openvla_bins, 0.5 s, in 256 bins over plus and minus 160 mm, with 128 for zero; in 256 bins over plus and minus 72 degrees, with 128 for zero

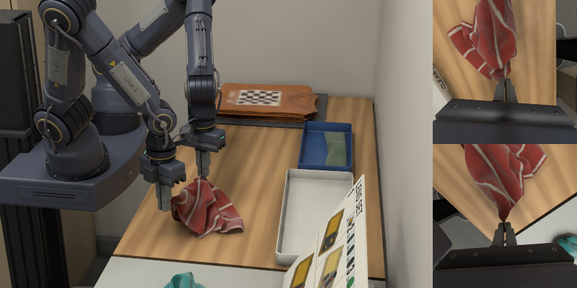R -122 144 1626, 2 91 41, 72 27 -64, 4. L -34 71 1791, 2 91 41, -87 -19 45, 2. Base. Camera 893, -1 -91 -41

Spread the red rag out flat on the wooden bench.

101 65 103 128 103 117 1 89 45 150 128 115 122 1 128 128 128
